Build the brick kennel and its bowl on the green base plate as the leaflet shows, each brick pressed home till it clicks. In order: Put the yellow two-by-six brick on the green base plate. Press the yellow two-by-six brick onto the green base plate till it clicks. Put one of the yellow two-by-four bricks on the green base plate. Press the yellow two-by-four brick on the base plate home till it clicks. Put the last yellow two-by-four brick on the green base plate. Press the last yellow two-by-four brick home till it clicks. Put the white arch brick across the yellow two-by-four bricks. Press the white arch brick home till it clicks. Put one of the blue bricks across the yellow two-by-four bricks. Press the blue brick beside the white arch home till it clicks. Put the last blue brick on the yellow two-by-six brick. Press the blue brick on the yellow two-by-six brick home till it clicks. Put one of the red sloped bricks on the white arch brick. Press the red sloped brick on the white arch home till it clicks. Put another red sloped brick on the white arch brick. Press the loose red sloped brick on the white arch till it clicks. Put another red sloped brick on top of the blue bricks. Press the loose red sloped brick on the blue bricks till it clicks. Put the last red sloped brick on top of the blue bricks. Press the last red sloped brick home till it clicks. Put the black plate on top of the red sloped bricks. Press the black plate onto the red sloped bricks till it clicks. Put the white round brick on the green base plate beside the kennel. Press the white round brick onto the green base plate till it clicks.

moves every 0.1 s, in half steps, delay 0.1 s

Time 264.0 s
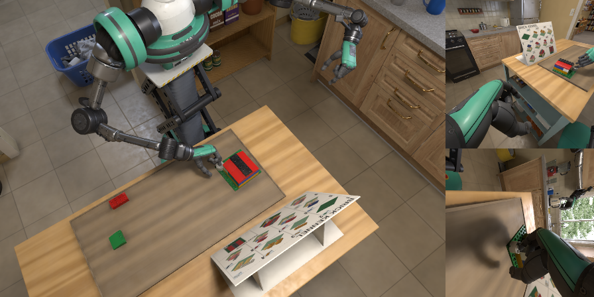C560 R483770389545580462563502578025t515518625i514573624m507543574r490540566l479539559e372734419 L593739471444582488479500598038t515490624i515416625m506457574r490460566l479461559e554708553

R502494498i503506502
R502482498
R502482500e504500496
Ri499499500
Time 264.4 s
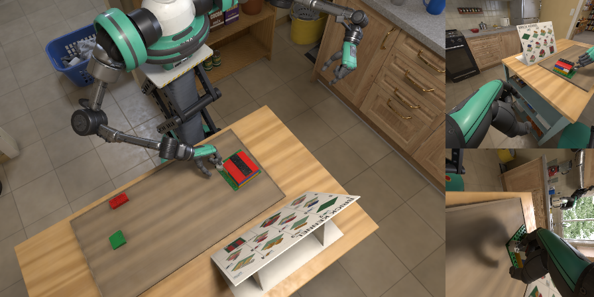C560 R483767388543582462563503578028t515518625i517579627m507543574r490540566l479539559e373733417 L594739470444582488479500598038t515490624i515416625m506457574r490460566l479461559e554708553

Ri498497499
hold
Ri499498499
hold
hold
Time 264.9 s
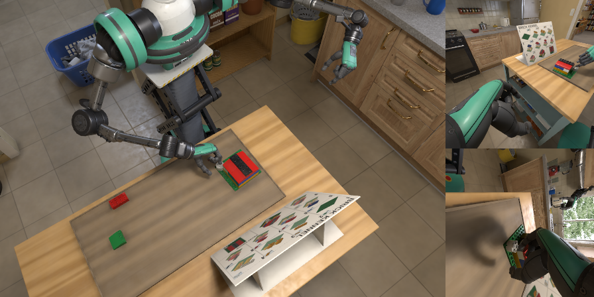C560 R483767388543582462563504578026t515518624i515575625m507543574r490540566l479539559e373733417 L594739471444582488479500598038t515490624i515416625m506457574r490460566l479461559e554708553

R498476500t500498500i500503500
R498450498500502500500t500492500i500508500
R493424488500510500500t500487500i500513500
R487410477502518500500t500483500i500517500
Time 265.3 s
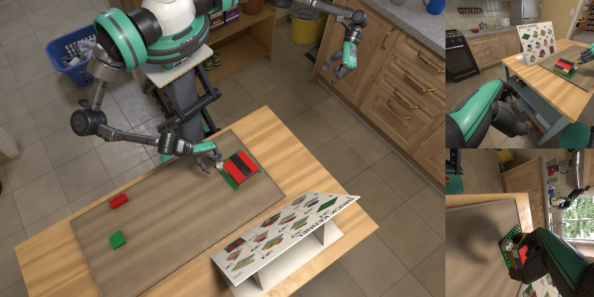C560 R482758387542582460565504576037t515511625i515583626m507543574r490540566l479539559e373731415 L594739471444582488478500598038t515490624i515416625m506457574r490460566l479461559e554708553

R480408465502526500500t500482500i500518500
R476418455500532500500t500482498i501514499e493480486
R472434449500536498500i501510498
R472446447500538498500
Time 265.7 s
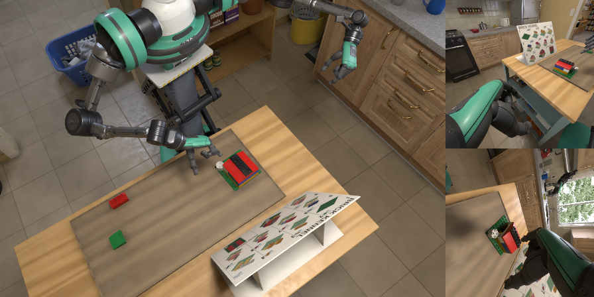C560 R477741378533582453580503560067t515490623i515601625m507543574r490540566l479539559e371726412 L594739471444582488478500598038t515490624i515416625m506457574r490460566l479461559e554708553

R472458447500538500500
R472464445500538500500t500499500
R473470445500538498500
R472472447500538498500
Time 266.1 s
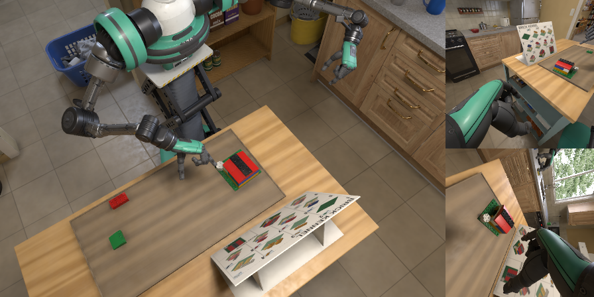C560 R471733366519582446593502537071t515488623i516604624m507543574r490540566l479539559e370724410 L594739471444582488478500598038t515490624i515416625m506457574r490460566l479461559e554708553

R472478447500538498500
R472480447498538500500
R472486447498538500500
R472488445498538500500
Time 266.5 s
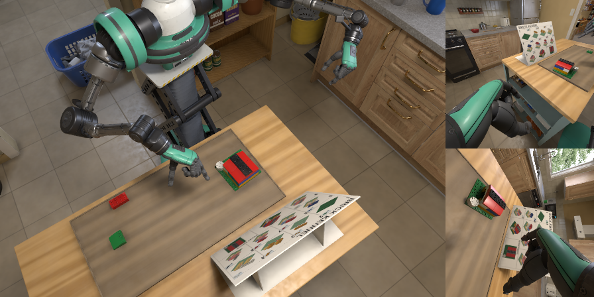C560 R465729355504582443599502510071t515488623i516604624m507543574r490540566l479539559e370722409 L594739471444582488478500598038t515490624i515416625m506457574r490460566l479461559e554708553

R473492445500538498500
R472494445500538498500e514506493
R473498445500538500500
R472502447498538500500
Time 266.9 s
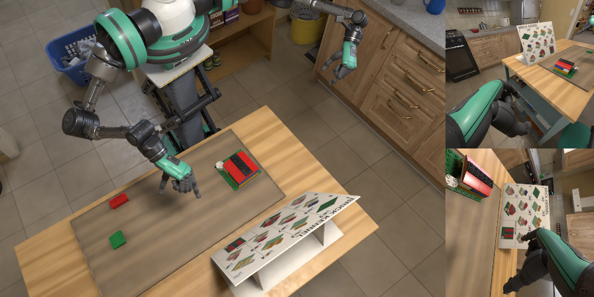C560 R458729343489583445598501483071t515488623i516604624m507543574r490540566l479539559e373723407 L594739471444582488479500598038t515490624i515416625m506457574r490460566l479461559e554709553

R474508447498538500500
R474518451498534498500
R480524461498526500500
R489528477498516500500
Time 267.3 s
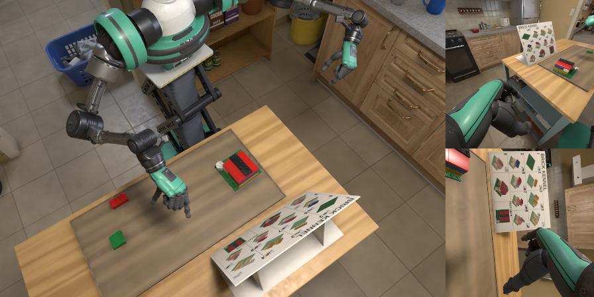C560 R453732333477582448592500460071t515488623i516604624m507543574r490540566l479539559e375724406 L594739471444582488479500598038t515490624i515416625m506457574r490460566l479461559e554708553

R496518490
R498508498500502500500
hold
hold
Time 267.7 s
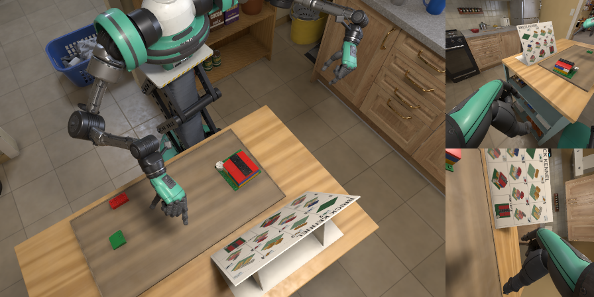C560 R452734332475582449590500457071t515488623i516604624m507543574r490540566l479539559e376724407 L594739471444582488478500598038t515490624i515416625m506457574r490460566l479461559e554708553

hold
hold
hold
hold
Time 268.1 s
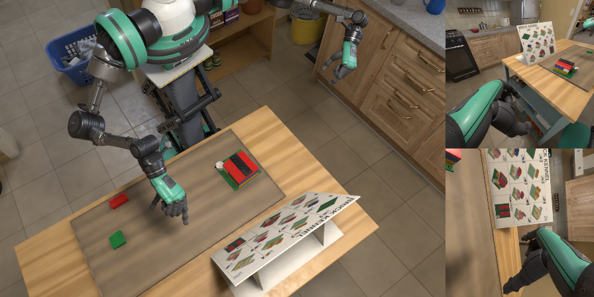C560 R452734332475582448590500457071t515488623i516604624m507543574r490540566l479539559e376724407 L594739471444582488478500598038t515490624i515416625m506457574r490460566l479461559e554708553

hold
hold
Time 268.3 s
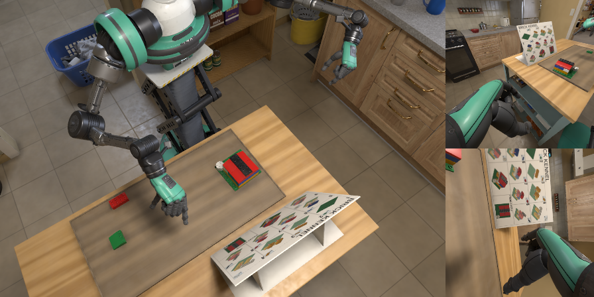C560 R452734332475582448590500457071t515488623i516604624m507543574r490540566l479539559e376724407 L594739471444582488479500598038t515490624i515416625m506457574r490460566l479461559e554708553

hold
hold
hold
hold
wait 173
done
